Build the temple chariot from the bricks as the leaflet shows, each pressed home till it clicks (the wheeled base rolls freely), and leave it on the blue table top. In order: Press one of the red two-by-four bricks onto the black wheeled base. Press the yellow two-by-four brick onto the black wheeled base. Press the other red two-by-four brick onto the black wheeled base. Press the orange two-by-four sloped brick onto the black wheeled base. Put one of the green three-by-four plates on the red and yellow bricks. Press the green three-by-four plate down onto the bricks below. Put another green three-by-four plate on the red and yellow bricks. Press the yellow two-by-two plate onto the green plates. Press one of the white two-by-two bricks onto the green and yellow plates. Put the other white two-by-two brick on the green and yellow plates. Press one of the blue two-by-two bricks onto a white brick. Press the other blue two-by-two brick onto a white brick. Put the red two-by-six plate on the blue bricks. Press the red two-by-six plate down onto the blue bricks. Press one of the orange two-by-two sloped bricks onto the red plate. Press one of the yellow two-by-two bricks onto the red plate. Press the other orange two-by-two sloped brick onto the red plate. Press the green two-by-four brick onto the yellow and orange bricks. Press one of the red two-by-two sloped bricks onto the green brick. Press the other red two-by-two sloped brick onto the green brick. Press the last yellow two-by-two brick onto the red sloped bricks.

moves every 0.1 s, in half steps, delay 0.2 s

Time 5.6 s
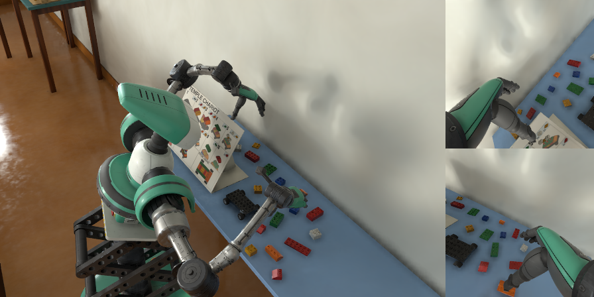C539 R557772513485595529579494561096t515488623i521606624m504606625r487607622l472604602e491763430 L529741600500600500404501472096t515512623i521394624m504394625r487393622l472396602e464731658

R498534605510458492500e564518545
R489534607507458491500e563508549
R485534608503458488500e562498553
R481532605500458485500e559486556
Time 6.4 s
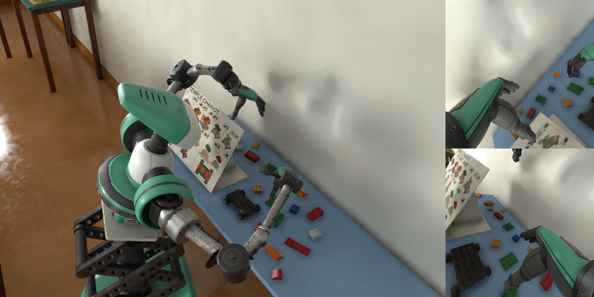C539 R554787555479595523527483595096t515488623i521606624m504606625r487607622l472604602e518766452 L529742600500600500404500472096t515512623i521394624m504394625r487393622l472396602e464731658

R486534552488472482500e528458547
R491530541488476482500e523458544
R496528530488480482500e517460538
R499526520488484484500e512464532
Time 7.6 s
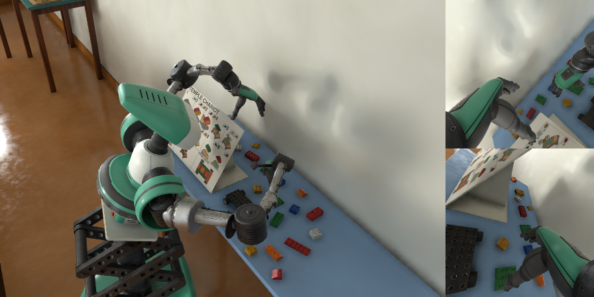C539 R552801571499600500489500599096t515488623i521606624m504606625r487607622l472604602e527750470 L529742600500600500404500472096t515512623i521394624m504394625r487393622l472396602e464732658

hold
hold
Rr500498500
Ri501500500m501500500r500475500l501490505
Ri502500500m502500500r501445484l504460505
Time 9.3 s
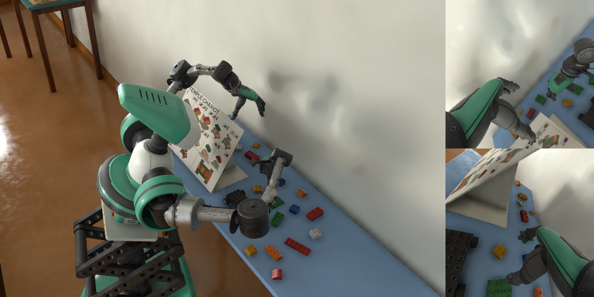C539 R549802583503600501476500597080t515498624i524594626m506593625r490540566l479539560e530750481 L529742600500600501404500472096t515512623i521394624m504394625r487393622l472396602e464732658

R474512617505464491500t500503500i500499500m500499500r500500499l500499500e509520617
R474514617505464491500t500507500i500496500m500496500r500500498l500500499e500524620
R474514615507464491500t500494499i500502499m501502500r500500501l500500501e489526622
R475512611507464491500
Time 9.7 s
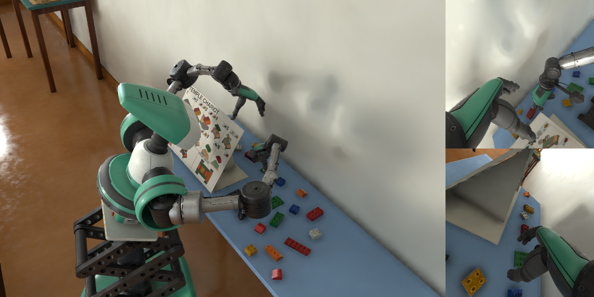C539 R544805606508600504452500588069t515506625i524590626m506590625r490540565l479539559e533754504 L529742600500600500404500472096t515512623i521394624m504394625r487393622l472396602e464732658

R477514599507468491500
R481516582506474493500m500501500
R487520555504482495500
R493518533503490497500
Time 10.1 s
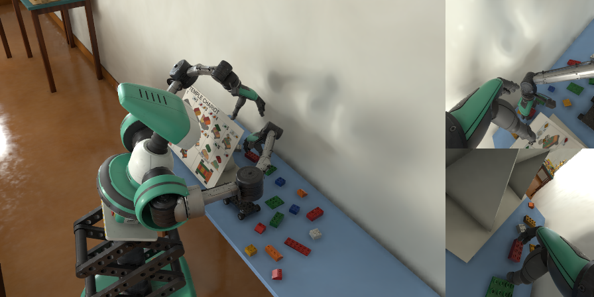C539 R540808626511599510434500575075t515502624i524592625m507592625r490540566l479539560e527760527 L529742600500600500404500472096t515512623i521394624m504394625r487393622l472396602e464732658

R496512513
hold
hold
hold
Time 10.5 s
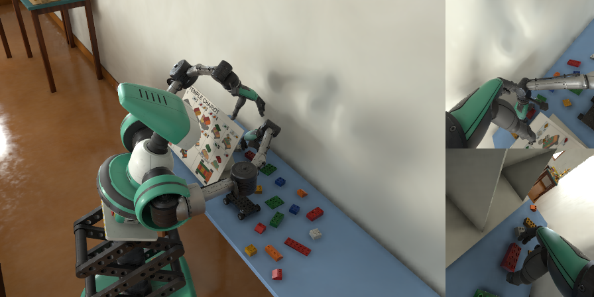C539 R539811631512599512430500572075t515502624i524592625m507592625r490540566l479539560e524762532 L529742600500600500404500472096t515512623i521394624m504394625r487393622l472396602e464732658

hold
R500512500501500498500
R498526501
R498532501
R498526501e499506502
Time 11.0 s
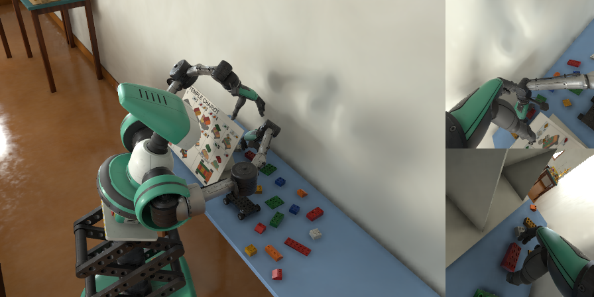C539 R539811631512598512431500572075t515502624i524592625m507592625r490540566l479539560e525762532 L529742600500600500404500472096t515512623i521394624m504394625r487393622l472396602e464732658

R500514500
hold
hold
hold
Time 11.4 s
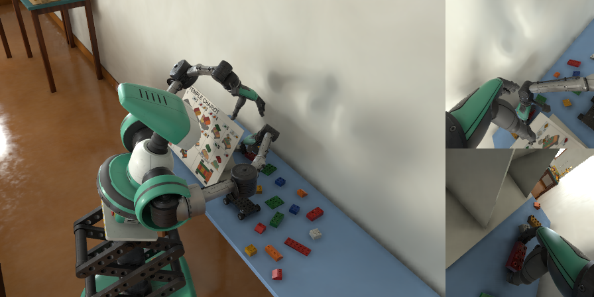C539 R539817631513598512430500572075t515502624i524592625m507592625r490540566l479539560e524764532 L529742600500600500404500472096t515512623i521394624m504394625r487393622l472396602e464732658

hold
Rt500506500i500494500m500495500
hold
Rt500506500i500494500m500495500
Rt500505500i500494500m500495500
Rt500505500i500494500m500495500
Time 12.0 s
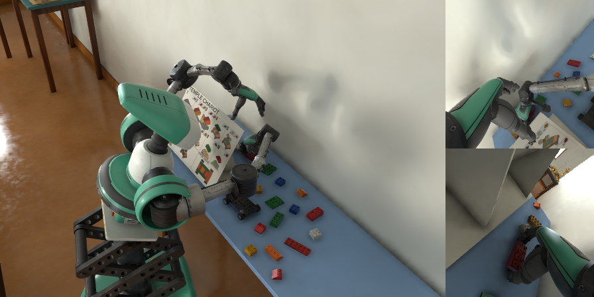C539 R539817631513598512430500572066t515507624i524587625m506588625r490540566l479539560e524764532 L529742600500600500404500472096t515512623i521394624m504394625r487393622l472396602e464732658

Rt499500500i500499500m500495500
Rt500505500i500498500m500498499
Rt501518499i499492500m500494499r500501498l500500498
Rt502530496i499487499m500489498r500500497
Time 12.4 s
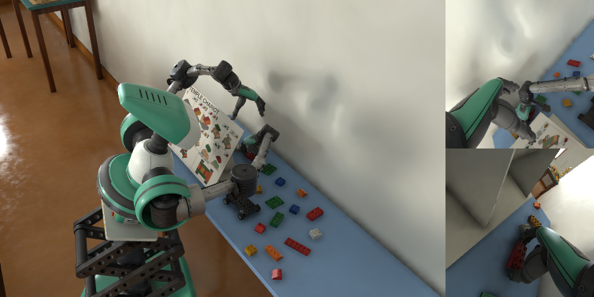C539 R539817631513598512431500572061t515507624i524584625m506584626r490540566l479539560e524764532 L529742600500600500404500472096t515512623i521394624m504394625r487393622l472396602e464732658

Rt502532494i499484498m499486497l501500497
Rt502531494i499483498m499484497r500500497
Ri499482498r500500497l501501498
Rr500500497l501500498
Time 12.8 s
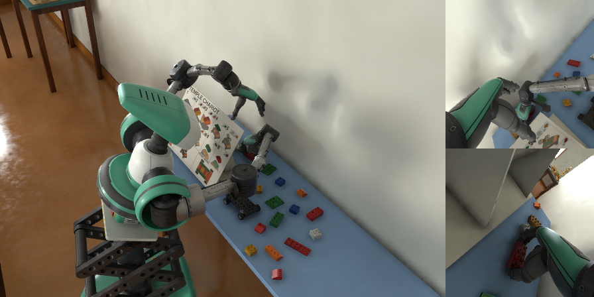C539 R539817631513598512431500572058t515511624i524583625m506584625r490540563l479539557e524764532 L529742600500600500404500472096t515512623i521394624m504394625r487393622l472396602e464732658

Rr500500497l500500498
hold
Rt503531494i498483498r500501497l500500498
R501490496500498500500
R502472492500494500500
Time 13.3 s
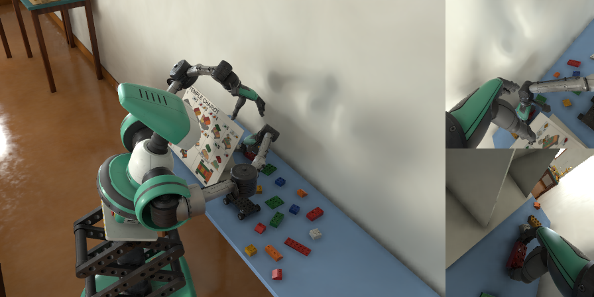C539 R539817631513598512431500572058t515511624i524583625m506583625r490540559l479540554e524764532 L529742600500600500404500472096t515512623i521394624m504394625r487393622l472396602e464732658

R509460469500484500500r499501499l500501499
R518462436500466500500
R527472404500448500500
R530484384499436502500t502531494r500501499l500501499e519498453
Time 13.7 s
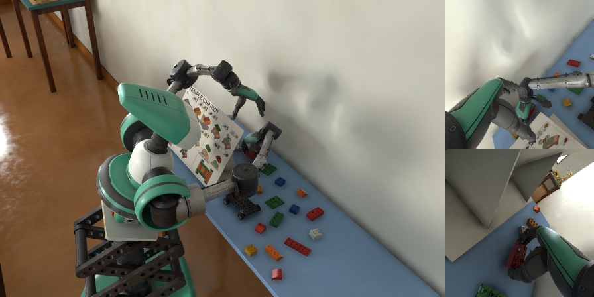C539 R540810625512598514423500563058t516511624i523583625m506583625r490541557l478540552e526762528 L529742600500600500404500472096t515512623i521394624m504394625r487393622l472396602e464732658

R518490374498428501500e518496449
R498488371498424501500e518496443
R473484374498424501500e518498434
R453482379498426501500e515494430
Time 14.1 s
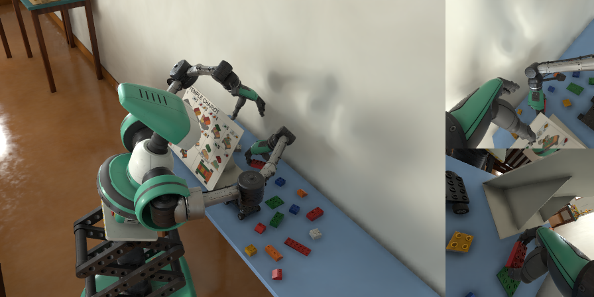C539 R544807601505598518402501521058t516511624i523583625m506583625r490542556l478541551e531762517 L529742600500600500404500472096t515512623i521394624m504394625r487393622l472396602e464732658

R433482388498428501500e513494431
R423482398497430503500e507492436
R422484408497436503500e505494445
R427488420498444501500t501531494r500501500e501496452
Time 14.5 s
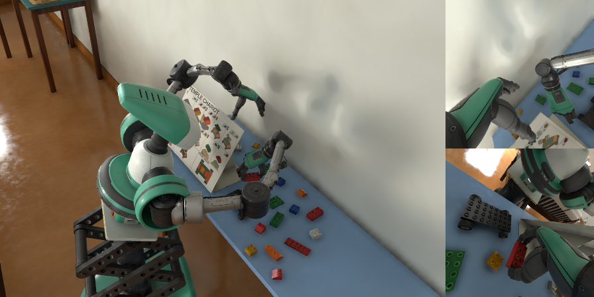C539 R532804579496598518404501472058t516511624i523583625m506583625r490542556l478541551e533760502 L529742600500600500404500472096t515512623i521394624m504394625r487393622l472396602e464732658

R441500436498456501500e499502465
R460512458498472501500
R477516477497484503500
hold
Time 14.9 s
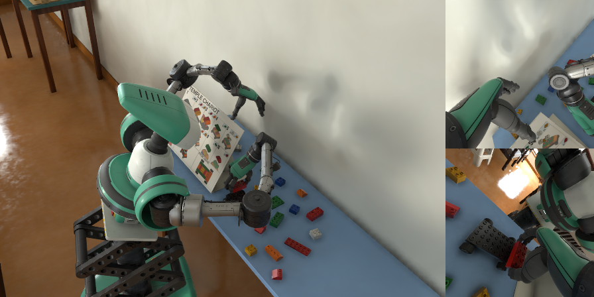C539 R520804565491598516417502444058t515511624i523583625m506583625r490543556l478541551e533760494 L529742600500600500404500472096t515512623i521394624m504394625r487393622l472396602e464731658

hold
R498500499
hold
hold
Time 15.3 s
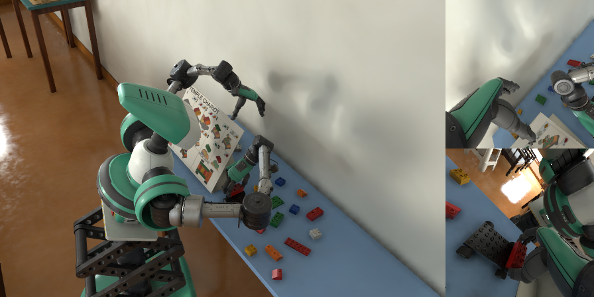C539 R519805564490598515419500441058t515511624i523583625m506583625r490543556l478541551e533761494 L529742600500600500404500472096t515512623i521394624m504394625r487393622l472396602e464732658

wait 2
R499504502501500498500
R501510502
R501512502501502498500
R502508501501502498500
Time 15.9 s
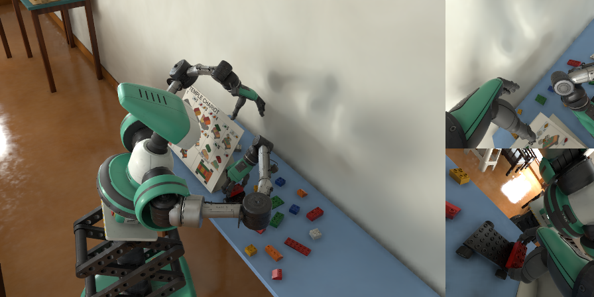C539 R519806564490598515419501441058t515511624i523583625m506583625r490543556l478541551e533761494 L529742600500600500404500472096t515512623i521394624m504394625r487393622l472396602e464731658

R500506500
R500504500
R500504500
R500504500
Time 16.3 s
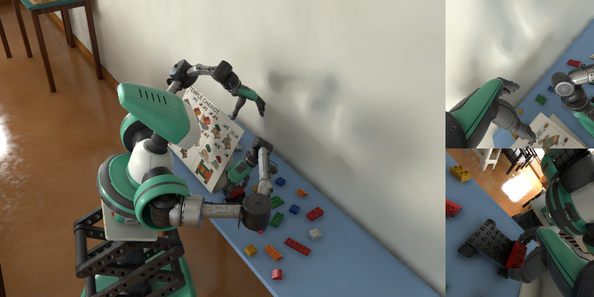C539 R519807565491598515418501442058t515511624i523583625m506583625r490543556l478541551e533762494 L529742600500600500404500472096t515512623i521394624m504394625r487393622l472396602e464731658

R496504499
R495502496
R497504497
R500506500
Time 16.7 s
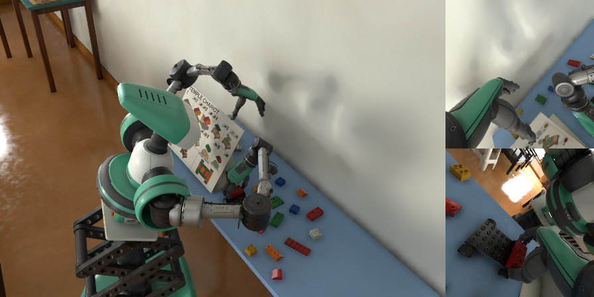C539 R519808564491598515418502442058t515510624i523583625m506583625r490543556l478541551e533763493 L529742600500600500404500472096t515512623i521394624m504394625r487393622l472396602e464731658

R500514500
R500524500
R502530501
R502530501498500499500
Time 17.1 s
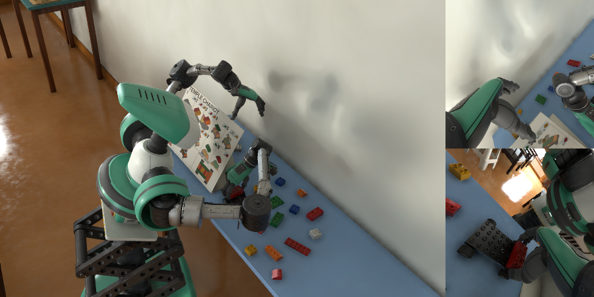C539 R519809564491598516418502442058t514510624i523583625m506583625r490543556l478541551e533763493 L529741600500600500404501472096t515512623i521394624m504394625r487393622l472396602e464731658

R502528501
R502526501
R502506501
R502492501e500488500
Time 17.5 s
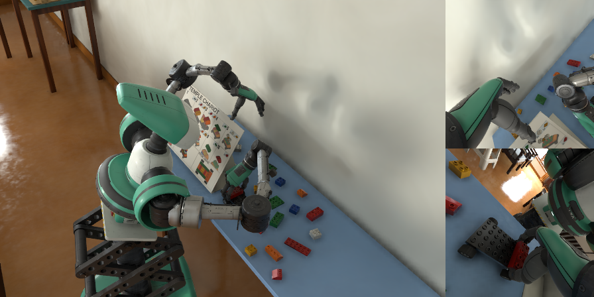C539 R519811564491598515418501442057t513510624i523582625m506583625r490543556l478541551e533764494 L529742600500600500404500472096t515512623i521394624m504394625r487393622l472396602e464732659

R502492501
hold
R498496499
hold
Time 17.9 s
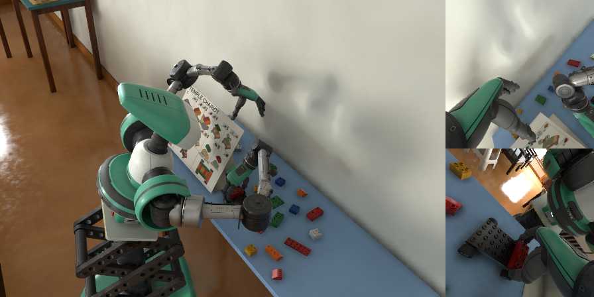C539 R519810564491599515418501442058t514510624i523582625m506583625r490543556l478541551e533763494 L529742600500600500404500472096t515512623i521394624m504394625r487393622l472396602e464732658

hold
hold
R500504500t502525497i499488499m500489498
R500508500t500508500i500496500m500496500
Rt500499500i500501500m500501500
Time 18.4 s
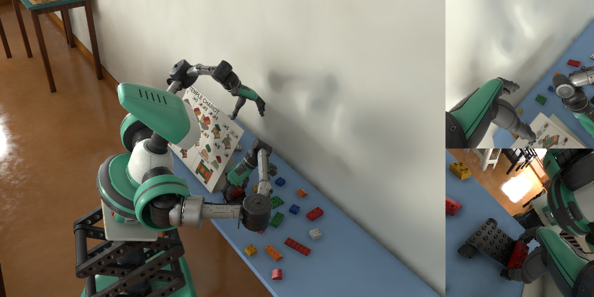C539 R519810564491599515418501442058t514510624i523582625m506583625r490543556l478541551e533763494 L529742600500600500404500472096t515512623i521394624m504394625r487393622l472396602e464731658

R500496500t500499500
R500474500t500499500i500502500m500502500
R499450502t500499500i500502500m500502500
R499428502t500495500i500506500m500506500r500499501l500499501
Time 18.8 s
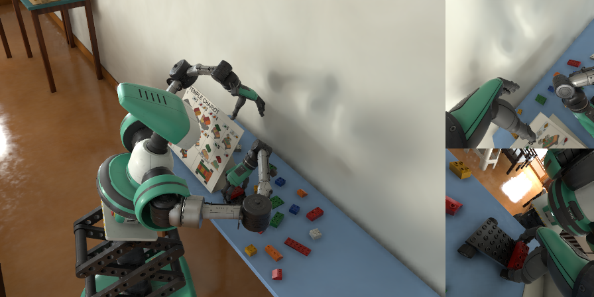C539 R519810564491599515418501442062t514507624i523584625m506584625r490543556l478541551e533763494 L529742600500600500404500472096t515512623i521394624m504394625r487393622l472396602e464732658

R498422499t501493500i500508500m500508500r500500503l500499504e499464504
R500444500t501495500i500506500m500505500r500499504l500499503e499470504
R500474500m500502500r500497505l501499506
Rr500498506
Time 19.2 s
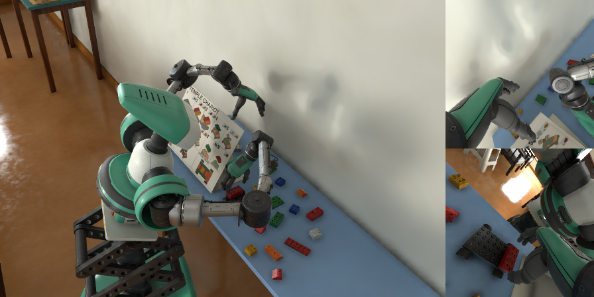C539 R519796564492599515418502442074t514502624i523591625m506591625r490542558l478540554e533756494 L529742600500600500404500472096t515512623i521394624m504394625r487393622l472396602e464732658

Rl501499504
Rt500501500r500501503
Rr500500502
hold
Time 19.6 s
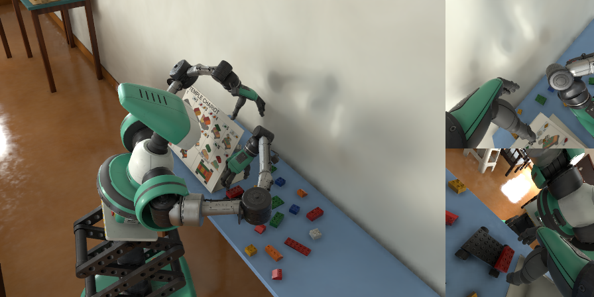C539 R519795564491599515418502442076t515501624i523592625m506592625r490540564l479539559e533756494 L529742600500600500404500472096t515512623i521394624m504394625r487393622l472396602e464732658

R498496499e500508500 L498496499
R498484499e496522505 L496482499e509502496
R496468499501500498500e490520508 L494466498501500498500e514494494
R496454499e481490507 L494452498e511482491
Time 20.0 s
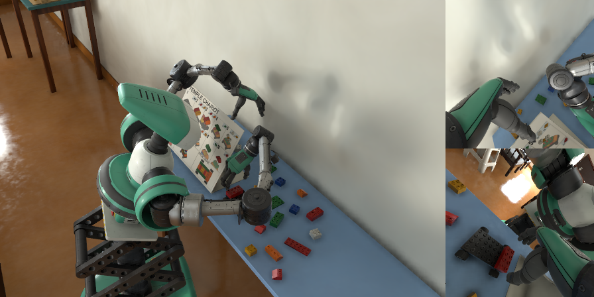C539 R519793564491599515418501442075t515502624i523592625m506592625r490540566l479539559e533758495 L529740600500600500404500472096t515512623i521394624m504394625r487393622l472396602e465732658

R496444499501500498500e478454504 L494444498e506470487
R496436499e479436502 L496438499e506464485
R500442500e481434501 L500444500e502464486
R502454501e483442502 L502454501e499466489
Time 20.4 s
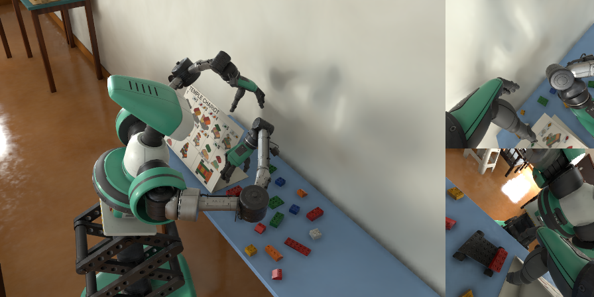C539 R518782564493599515418503442075t515502624i523592625m506592625r490540566l479539559e529751496 L528729600501600500404501472096t515512623i521394624m504394625r487393622l472396602e467726656

R502464501e484450500 L502464501e496470493
R500462500e484450500 L500462500e496470493
R498462499e484448500 L498462499e496470493
R498458499e483446502 L500458500e496468491
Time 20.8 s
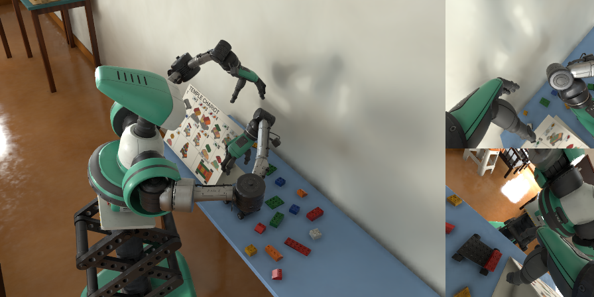C539 R519773564492599515418503442075t515502624i523592625m506592625r490540566l479539559e526740496 L528720600501600500404501472096t515512623i521394624m504394625r487393622l472396602e466719654

R500458500e483446502 L502458501e497466489
R500458500e483446502 L502458501e497468489
R501460498e483446502 L502460501e499470487
R502460501e483444502 L502460499e501472488
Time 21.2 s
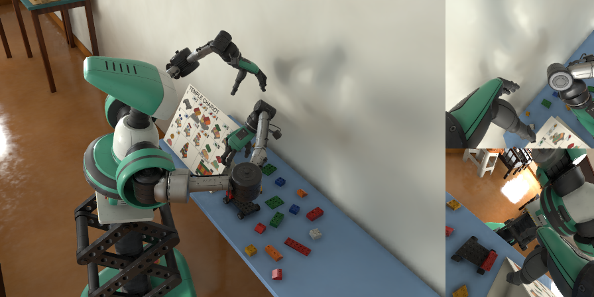C539 R519765564492599515418503442075t515502624i523592625m506592625r490540566l479539559e522729496 L528712600501600500404501472096t515512623i521394624m504394625r487393622l472396602e466713652

R502468501499500502500e484448504 L502468499e501478490
R500480500e489464503 L504484501499500502500e505492491
R500494500 Le506506493
hold
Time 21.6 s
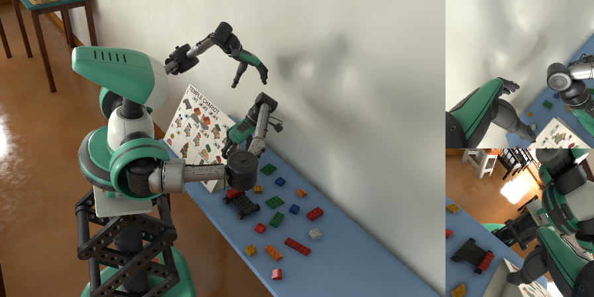C539 R519758564491599515418502442075t515502624i523592625m506592625r490540566l479539559e519719497 L529705600501600500404501472096t515512623i521394624m504394625r487393622l472396602e466708649

L502500501
hold
hold
hold
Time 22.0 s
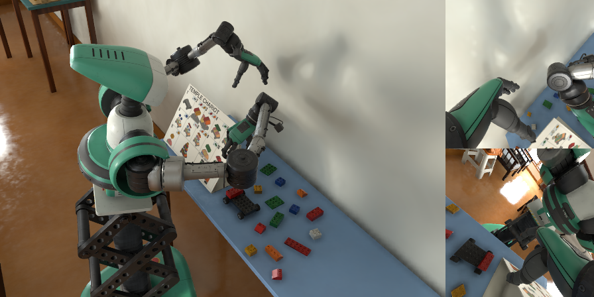C539 R519759565491599515418502442075t515502624i523592625m506592625r490540566l479539559e519719497 L529706600500600500404500472096t515512623i521394624m504394625r487393622l472396602e467710649

E503512
E510538
E518570
E523593
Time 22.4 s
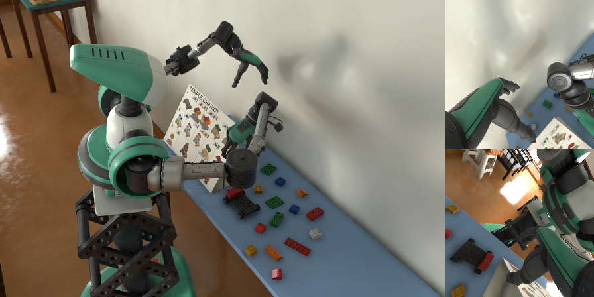C539 R519759564491599515418502442075t515502624i523592625m506592625r490540566l479539559e519719497 L529706600500600500404500472096t515512623i521394624m504394625r487393622l472396602e467710649

R500498500 E524594
E518572
hold
hold
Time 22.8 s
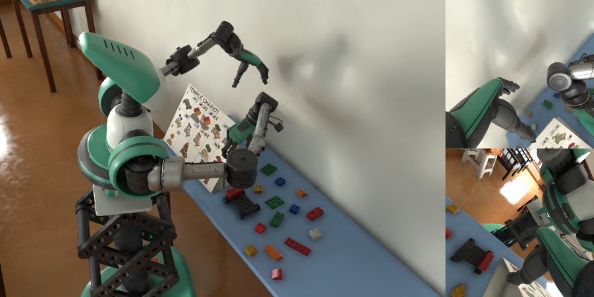C539 R519758564491599515418502442075t515502624i523592625m506592625r490540566l479539559e519719497 L529706600500600500404500472096t515512623i521394624m504394625r487393622l472396602e467710649

hold
hold
hold
hold
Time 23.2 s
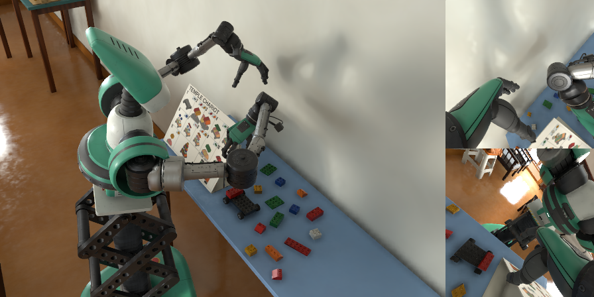C539 R519758565491599515418502442075t515502624i523592625m506592625r490540566l479539559e519719497 L529706600500600500404500472096t515512623i521394624m504394625r487393622l472396602e467710649

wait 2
Li501500500r500511501l500502501
Li502500500m501500500r500542494l502524507
Li502500500m502500500r502563467l506554496
Lr503551448l507561468
Ll504537454
Ll502511463
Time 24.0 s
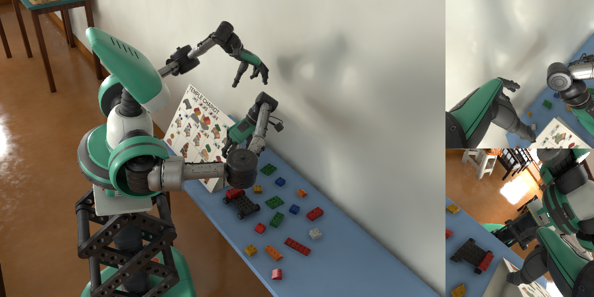C539 R519758565491599515418502442075t515502624i523592625m506592625r490540566l479539559e519719497 L529706600500600500404500472096t515512623i523394624m506394625r489457591l477450598e467710649

Ll500500484
Lr500499495l501500495
Ll500500498e491486505
Le474462515
